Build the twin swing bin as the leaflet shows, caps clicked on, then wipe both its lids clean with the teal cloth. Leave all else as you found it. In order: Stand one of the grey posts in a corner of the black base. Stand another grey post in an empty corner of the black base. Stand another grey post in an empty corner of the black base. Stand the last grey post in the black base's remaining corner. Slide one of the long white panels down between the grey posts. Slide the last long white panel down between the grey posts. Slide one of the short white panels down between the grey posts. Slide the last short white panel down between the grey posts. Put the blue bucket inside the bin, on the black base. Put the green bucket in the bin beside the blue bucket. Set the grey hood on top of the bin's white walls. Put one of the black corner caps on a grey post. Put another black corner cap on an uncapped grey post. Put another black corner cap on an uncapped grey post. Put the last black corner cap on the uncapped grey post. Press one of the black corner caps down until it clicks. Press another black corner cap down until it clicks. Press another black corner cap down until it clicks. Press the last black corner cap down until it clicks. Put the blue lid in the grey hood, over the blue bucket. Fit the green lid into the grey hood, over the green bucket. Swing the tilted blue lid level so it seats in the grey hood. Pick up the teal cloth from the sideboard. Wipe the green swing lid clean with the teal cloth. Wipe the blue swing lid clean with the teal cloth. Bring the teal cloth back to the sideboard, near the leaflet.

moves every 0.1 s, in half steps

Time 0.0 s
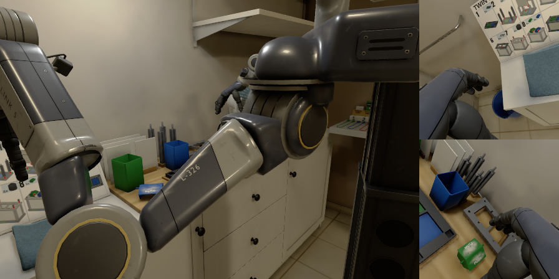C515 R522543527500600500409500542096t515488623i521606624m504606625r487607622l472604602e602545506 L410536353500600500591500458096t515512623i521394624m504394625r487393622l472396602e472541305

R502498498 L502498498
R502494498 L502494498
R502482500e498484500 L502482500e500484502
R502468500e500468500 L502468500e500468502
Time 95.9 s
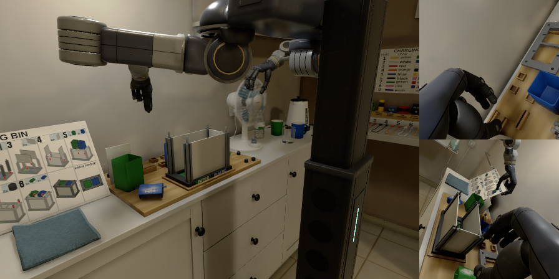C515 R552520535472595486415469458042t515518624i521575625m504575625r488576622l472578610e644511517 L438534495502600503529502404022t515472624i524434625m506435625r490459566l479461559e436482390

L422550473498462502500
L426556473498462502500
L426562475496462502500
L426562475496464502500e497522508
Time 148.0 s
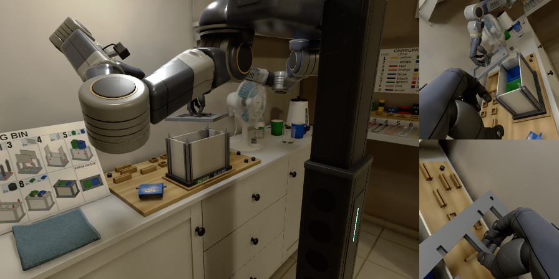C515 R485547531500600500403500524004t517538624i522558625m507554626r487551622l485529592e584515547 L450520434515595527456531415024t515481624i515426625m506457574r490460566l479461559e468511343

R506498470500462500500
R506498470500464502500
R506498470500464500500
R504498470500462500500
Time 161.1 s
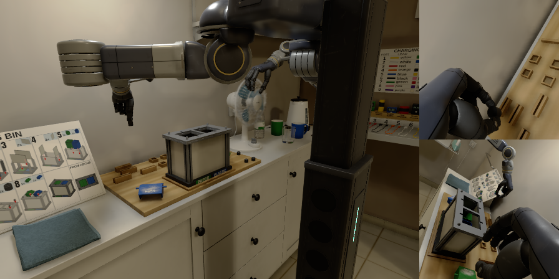C515 R552520535472595486415469457030t515524624i522569625m504569625r487570621l473572609e634527520 L425544493500600500525500403004t515467624i517440626m507456566r491460559l479461554e436492389

L605498487e502476496
L605504487e500484500
L603508487e501490510
L600510489e497494516
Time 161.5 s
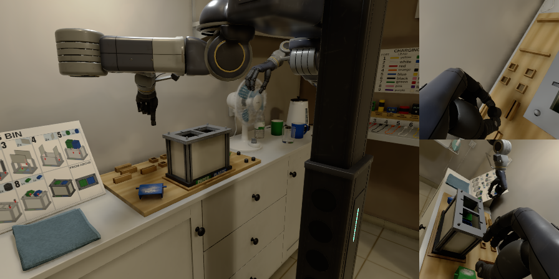C515 R552520535472595486415469457030t515524624i522569625m504569625r487570621l473572609e634527520 L448545491500600500525500403004t515467624i517440626m507456566r491460559l479461554e436488388

L576514491e497504518
L548510495e497500514
L524508494
hold
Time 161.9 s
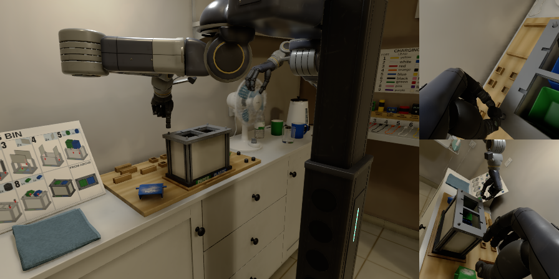C515 R552520535472595486415469457030t515524624i522569625m504569625r487570621l473572609e634527520 L460547490500600500525500403004t515467624i517440626m507456566r491460559l479461554e436488391

L502500498
hold
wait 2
L500508498496500500500
L500516498492500501500
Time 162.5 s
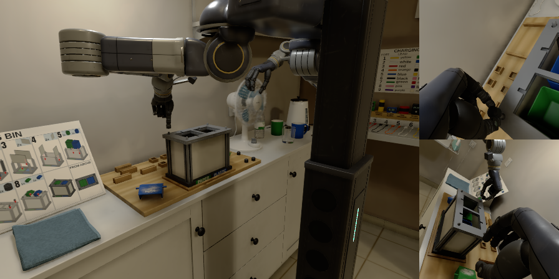C515 R552520535472595486415469457030t515524624i521569625m504569625r487570621l473572609e634527520 L460548490500600499525499403004t515467624i517440626m507456566r491460559l479461554e436488392

L500518498
L500516498
L500514498
L500512498
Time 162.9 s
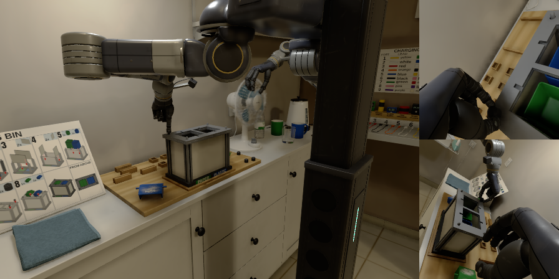C515 R552520535472595486415469457030t515524624i522569625m504569625r487570621l473572609e634527520 L460552490500600496525496403004t515467624i517440626m507456566r491460559l479461554e435490393

hold
L502502498
hold
hold
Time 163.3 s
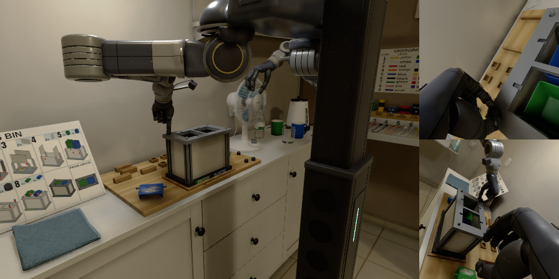C515 R552520535472595486415469457030t515524624i522569625m504569625r487570621l473572609e634527520 L460553490500600496525496403004t515467624i517440626m507456566r491460559l479461554e435490394

hold
Rt500497501i499505501m500496498r500499500
Rt499486502i497517502m500484487r501489495l501495499
Rt500473501i496527500m501474467r502472475l505477488
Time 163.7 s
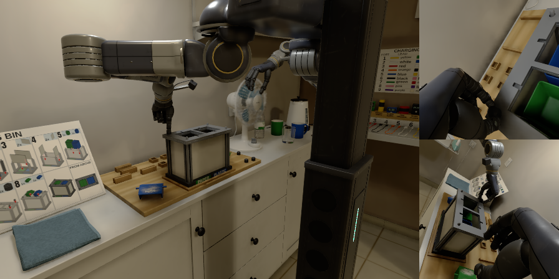C515 R552520535472595486415469457038t515516626i520580627m504559617r488563618l473569609e634527520 L460553490500600496525496403004t515467624i517440626m507456566r491460559l479461554e435490394

Rt500469498i495530497m502480461r502472458l507467469
Rt500476497m502491468r502483454l504475458
Rt500487497m501499481r501496472l501490463
Rm500500491l500499482
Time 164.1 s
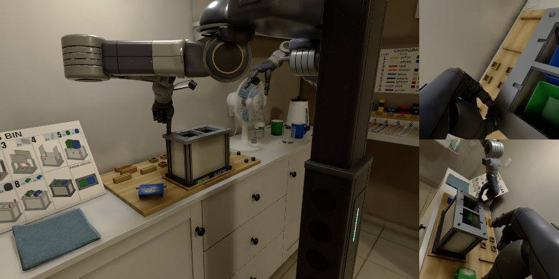C515 R552520535472595486415469457071t515488623i516605624m506544578r490540570l478539564e634527520 L460553490500600496525496403004t515467624i517440626m507456566r491460559l479461554e435490394

Rm500500495r500500498l501500496
Rr500501496l501500497
Rr500500498l500501497
Rr500500498
Rr500500499
hold
R500506500502504500500t500512502i499488502 Lt501490497i501510497
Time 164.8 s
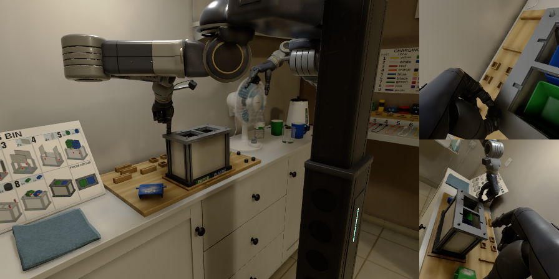C515 R552520535472595486415469457072t515488623i516605624m506544574r490540566l478539559e634527520 L460553490500600496525496403004t515467624i517440626m507456566r491460559l479461554e435490394

R494522504506510498500t500517502i499483502 Lt500498500i500502500
R489544511510516493500t500516501 Lt500501500i500499500
R483566517513522491500t500511500i500490500 Lt500502500i500498500
R477580522515528491500t500511500i500491500e500536466 L500492496t500503499i500497499
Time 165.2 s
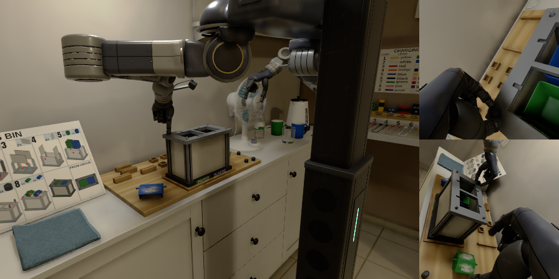C515 R549532539476597497408477468044t515506624i515587626m506544574r490540566l478539559e634531516 L460553490500600496525496403008t515470625i517437626m507456566r491460559l479461554e435490394

R477586524517530491500t500514500i500491500e499538462 L500476496t501506500i500494500m500500501r500500501l500500501
R477586524519530489500t500512500i500490500e494540462 L499462484502506500500t500506500i499493500m500500504r500500502l500500503
R477584524519530489500t500510500i500489500e488542463 L493456456506516500500i499495500m500500505r499499504
R477584522519532491500t500501500i500496500e483542459 L487456431512524499500m500500506r499499504l500500503
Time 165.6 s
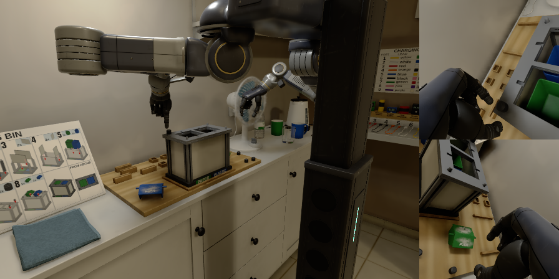C515 R544551546485598514402487487024t515520625i515574626m506544574r490540566l478539559e632540507 L459545484500600500517500401017t515476624i516431626m507457570r490460562l479461557e436487387

R475586522519532491500t501504499i501493499m500500499r500500499 L487456419516528497500m500501503l500500503
R476586524519530489500t500503500i500496500m500499500r500500499 L486458415516530497500m500500502r500500502l500500502
R476586526519530489500i500496500m500499500r500501500 L486460417514530497500m500500502r500500502
R476588528519532489500t500501500i500498500m500500501r500500501 L487460419514530497500r500500502
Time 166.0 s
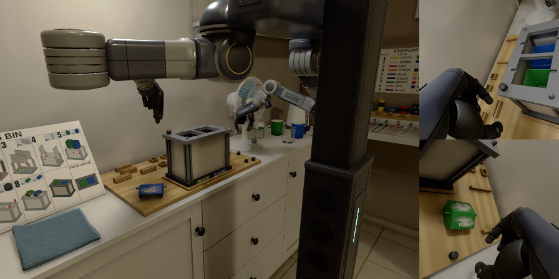C515 R539570552499595530401496509019t515523625i515570626m506543574r490540566l478539559e627550499 L456536466502599511495511401017t515476624i516430625m507457574r490460565l479461559e447492360

R476588528519532489500t501508499i501491498m500501499r500500499l500500499 L487460419514532497500
R479580521517526491500t500501500i500499500m500501500r500499500l501500500e462532466 L487462419514532497500e560554440
R485562513512518493500r499500500e485512487 L487462419514532495500e555546454
R494542506506510496500r500500501l500500501e500498502 L487460419514530495500
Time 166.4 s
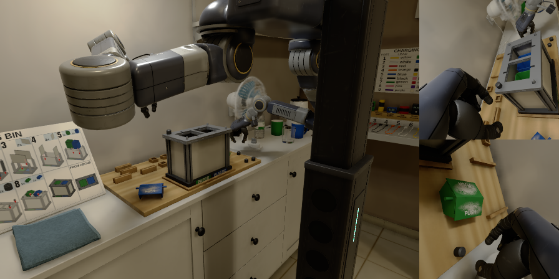C515 R535586556510592538403500526016t515525624i515568626m506544574r490540566l479539559e620556493 L453527449508597521473523406017t515476624i516430625m507457574r490460566l479461559e461504346

R500520502e504498504 L489462421514530497500
L489466429512528497500
R502500500502500502500 L492474444508522497500
L496484464504514498500
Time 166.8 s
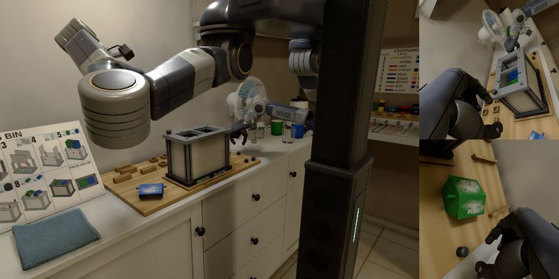C515 R535587557510591540404500527017t515524625i515569626m506544574r490540566l478539560e620556493 L451520435513595528457531415017t515476624i516430625m507457574r490460566l479461559e468509342

R502500500500500500500 L499492484
L500498496500502498500
L502500500
hold
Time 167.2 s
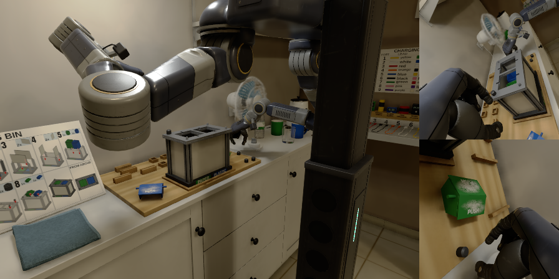C515 R535587557511591539404500527017t515524625i515569626m506544574r490540566l478539560e620556493 L450520434514595528456531416017t515476624i516430625m507457574r490460566l479461559e468510342

hold
hold
R502498500 L504500500
hold
L504500500
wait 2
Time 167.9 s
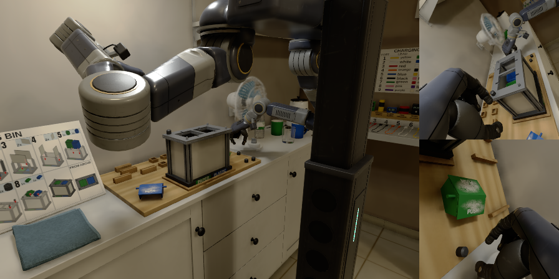C515 R535587557511591539404500527017t515524625i515569626m506544574r490540566l478539560e620556493 L451520434514595528456531416017t515476624i516430625m507457574r490460566l479461559e468510342

R502512500e511490509
R502528500e519482517
R502540500e521482519
R502546500e517484517
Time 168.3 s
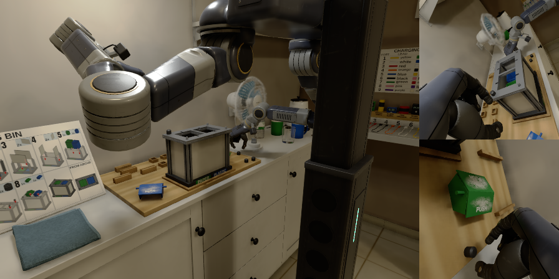C515 R535594557511591539404500527017t515524625i515569626m506544574r490540566l478539560e623553496 L451520434514595528456531416017t515476624i516430625m507457574r490460566l479461559e468510342

R502542500e513488513
R502532498e507492510
R502516498
hold
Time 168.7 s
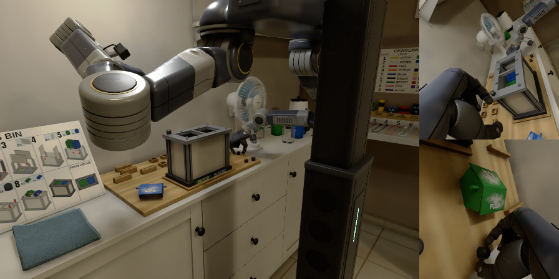C515 R535600557511591539404500527017t515524625i515569626m506544574r490540566l478539560e625551498 L451520434514595528456531416017t515476624i516430625m507457574r490460566l479461559e468510342

hold
Rt500506500i500495500
Ri500494500
Rt500506500i500494500
Rt500505500i500493500
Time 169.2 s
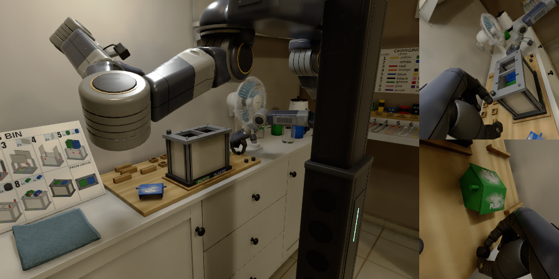C515 R535600557511591539404500527009t515529625i515564626m506544574r490540566l478539560e625551498 L451520434514595528456531416017t515476624i516430625m507457574r490460566l479461559e468510342

Rt500504500i501494500
Rt500501500i500497500
Rt500506498i501493497m500500499r500500499l501500499
Rt501513496i502487495m500500497r500500497l501500497
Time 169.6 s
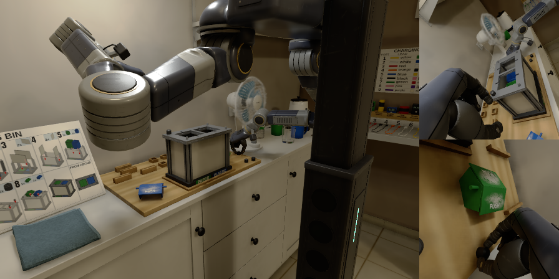C515 R535600557511591539404500527007t515530625i515561626m506544574r490540566l478539560e625551498 L450520434514595528456531416017t515476624i516430625m507457574r490460566l479461559e468510342

Rt502517494i503484494
Rm500500497r500500497
Rm500500497r500500497l501500498
Rm500500497r500500497l501500498
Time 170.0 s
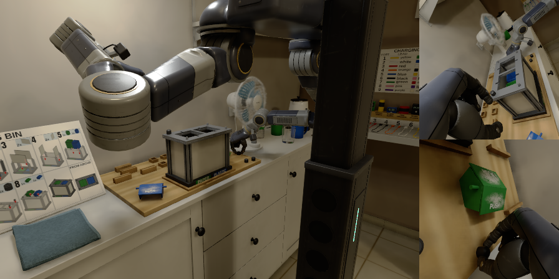C515 R535600557511591539404500527005t515532624i516560625m506544570r490540562l479539556e625551498 L451520434514595528456531416017t515476624i516430625m507457574r490460566l479461559e468510342

Rm500500497r500500497l500500498
Rl501499499
Rm500500498
hold
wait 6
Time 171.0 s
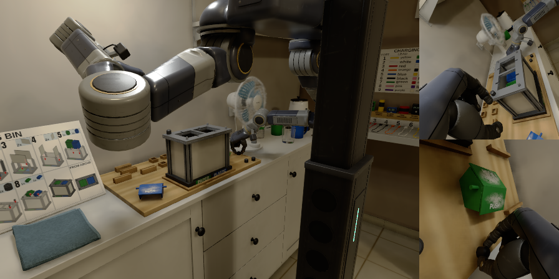C515 R535600557511591539404500527005t515532624i516560626m507544567r491540560l480539555e625551498 L451520434514595528456531416017t515476624i516430625m507457574r490460566l479461559e468510342

hold
R502478500e509486519
R502452500e516472537
R502422500e515470539
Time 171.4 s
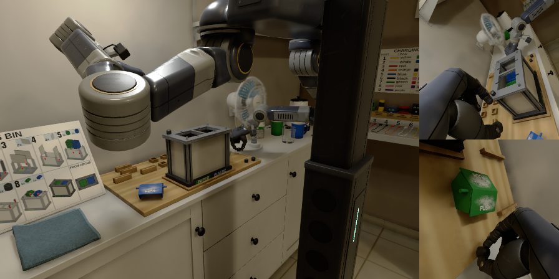C515 R535593557511591539404500527005t515532624i516560626m507544567r491540560l480539555e627548501 L451520434514595528456531416017t515476624i516430625m507457574r490460566l479461559e468510342

R502402500
R502394498
R502392498
R502392500
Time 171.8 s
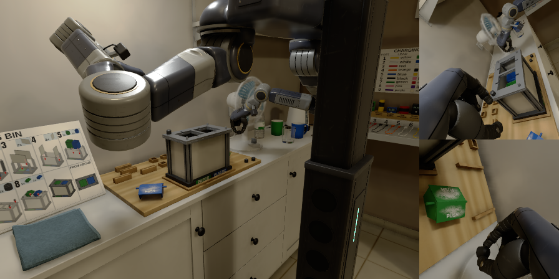C515 R536569557510591539404500527005t515532624i516560626m507544567r491540560l480539555e628542510 L451520434514595528456531416017t515476624i516430625m507457574r490460566l479461559e468510342

R500392498
R488394495e479452574
R471402490e463448583
R443430482e435458582
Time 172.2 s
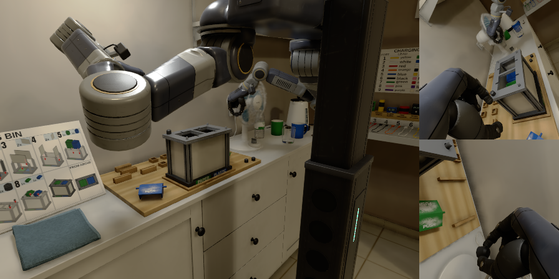C515 R531547555510591539404500526005t515532624i516560626m507544567r491540560l480539555e623532525 L451520434514595528456531416017t515476624i516430625m507457574r490460566l479461559e468510342

R418460471e411468576
R405482462e398478565
R407494450e395484549
R418498435e396490535
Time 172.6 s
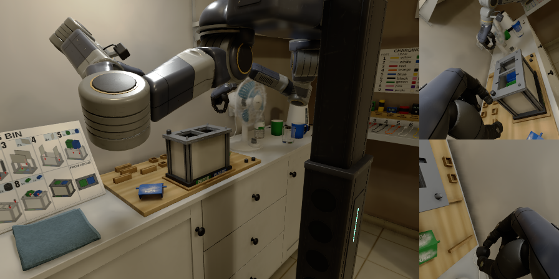C515 R513544548511591539404500527005t515532624i516560626m507544567r491540560l480539555e602527539 L450520435514595528456531416017t515476624i516430625m507457574r490460566l479461559e468510342

R431498420e397492523
R442498412e399492513
R450502413e404494502
R468514440e440504496
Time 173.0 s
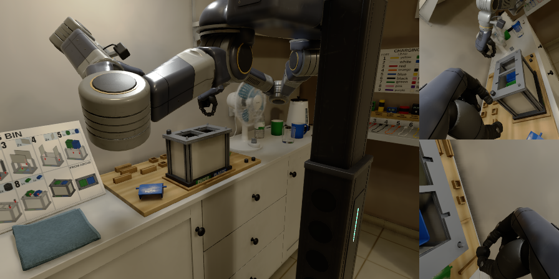C515 R499544530511591539404500527005t515532624i516560626m507544567r491540560l480539555e580525542 L450520434514595528456531416017t515476624i516430625m507457574r490460566l479461559e468510342

R486524469
R499518490
R504506498
hold
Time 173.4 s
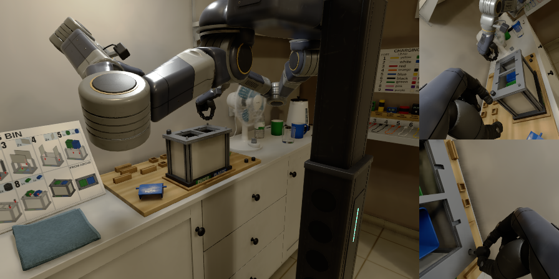C515 R497547526511591539404500527005t515532624i516560626m507544567r491540560l480539555e577527541 L450520434514595528456531416017t515476624i516430625m507457574r490460566l479461559e468510342

hold
R502508502500500504500
R504514504500500506500
R504516502500500506500
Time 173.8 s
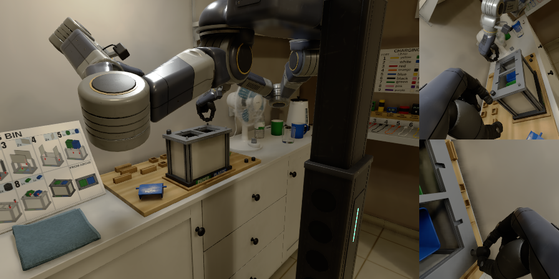C515 R497550526508592539404497527005t515532624i516560626m507544567r491540560l480539555e579528541 L450520434514595528456531416017t515476624i516430625m507457574r490460566l479461559e468510342

R504516500
R502514500
R502512500
hold
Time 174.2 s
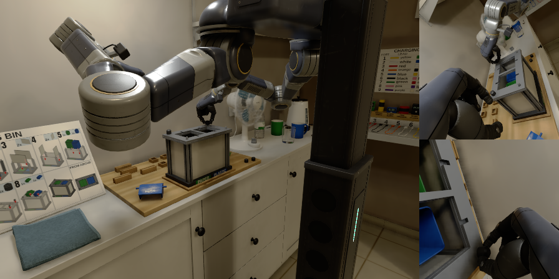C515 R497553526508592539404496527005t515532624i516560626m507544567r491540560l480539555e581531540 L450520434514595528456531416017t515476624i516430625m507457574r490460566l479461559e468510342

hold
hold
Rt501508498i501492498l500499500
Rt500499500i500499500l500500501
R502500500t500498500i500501500l500501500
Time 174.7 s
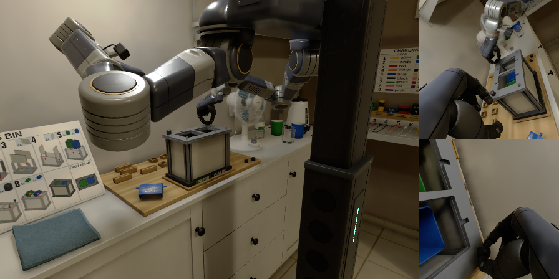C515 R497553526507592539404496527006t515531624i516561626m507544567r491540560l479538555e581531539 L450520434514595528456531416017t515476624i516430625m507457574r490460566l479461559e468510342

Rt500497500i500502500l500501500
Rt500497500i500504500
Rt500494500i499508500m500500502r500500502l500500501
Rt500496500r500500503l500500502
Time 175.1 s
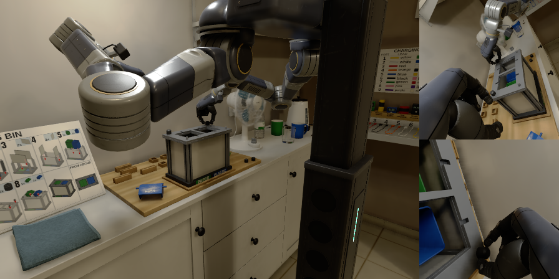C515 R497553526507592539404496527012t515527624i516565626m507544567r490540560l479539555e581531539 L450520434514595528456531416017t515476624i516430625m507457574r490460566l479461559e468510342

Rm500500502r500501503l500500503
Rm500500502r500501503l500500503
Rm500500502r500500502
Rm500500502r500500502l500500502
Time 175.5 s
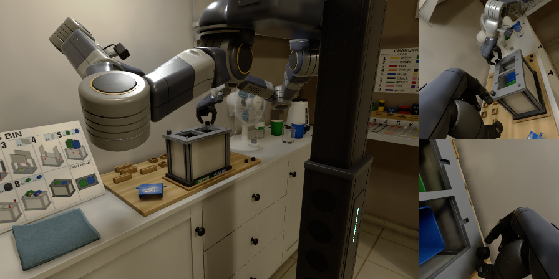C515 R497553526507592539404496527017t515525624i516570626m507544570r491540564l479539558e581531539 L450520434514595528456531416017t515476624i516430625m507457574r490460566l479461559e468510342

Rm500500502r499500502
R504488502m500500502
R504472506m500500502
R504474528498502500500m500500502
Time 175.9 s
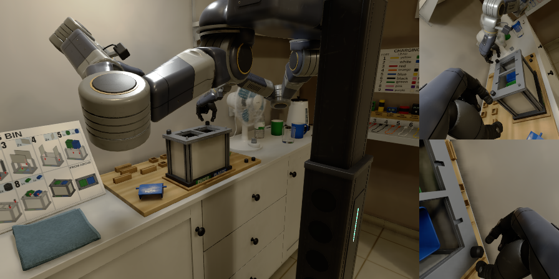C515 R497549527507592539404496527017t515524624i516570626m507544572r490540566l478539560e580530540 L450520434514595528456531416017t515476624i516430625m507457574r490460566l479461559e468510342

R502496564492504503500e534494504
R508518590488506505500m500500502e558504496
R518528597486508505500e561512488
R539530574486510505500e567520480
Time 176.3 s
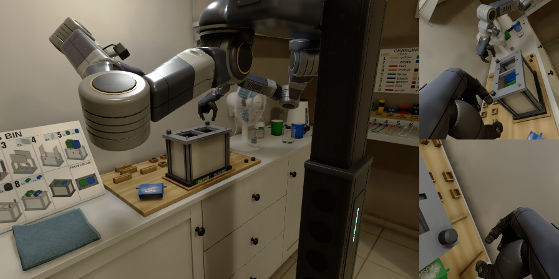C515 R498553544507594532405497531017t515525624i516570626m507544574r490540566l478539560e591530540 L450520434514595528456531416017t515476624i516430625m507457574r490460566l479461559e468510342

R569526538486510507500e582528467
R590522500486508507500
R597518476486508505500
R596516464488508503500
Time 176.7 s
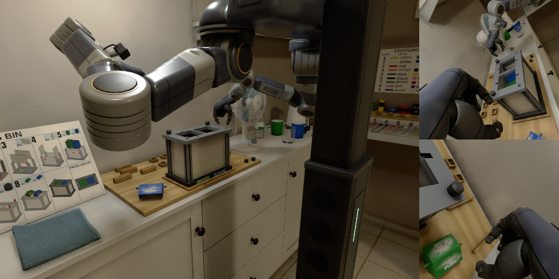C515 R515558546505598521408496538017t515525624i516570626m507544574r490540566l478539560e610537529 L451520434514595528456531416017t515476624i516430625m507457574r490460566l479461559e468510342

R596514462488508503500e585524424
R594518462488508503500e587516414
R592526464488508503500e584510400
R580534471488506503500
